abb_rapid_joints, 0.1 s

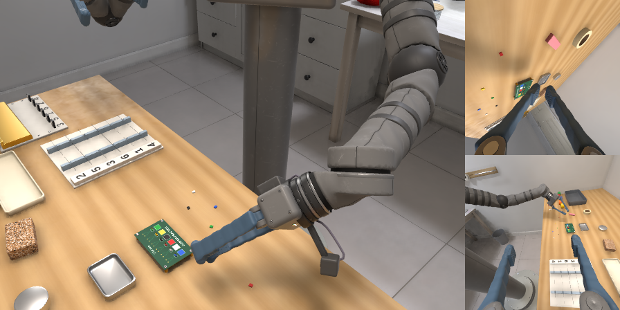R joints -18 39 50 143 -103 104 -62, 318 -277 298, 44 77 -46, 87 -50 -1, 124. L joints 50 15 -39 57 105 -73 -97, 705 12 82, 23 -79 -56, 68 -28 68, 14. Camera 1092 142 568, -78 -18 -61, -22 98 -1
T_ROB_R: MoveAbsJ [-18.2,39.1,49.6,142.7,-102.8,104.5,-62.3], vmax, fine, tool0;
T_ROB_R: g_MoveTo 124.0;
T_ROB_L: MoveAbsJ [49.8,14.8,-38.8,57.1,105.2,-73.0,-97.1], vmax, fine, tool0;
T_ROB_L: g_MoveTo 13.5;

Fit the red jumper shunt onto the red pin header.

T_ROB_R: MoveAbsJ [-18.2,39.0,49.7,142.7,-102.7,104.5,-62.4], vmax, fine, tool0;
T_ROB_L: MoveAbsJ [52.7,9.7,-38.4,44.5,107.4,-73.8,-96.9], vmax, fine, tool0;
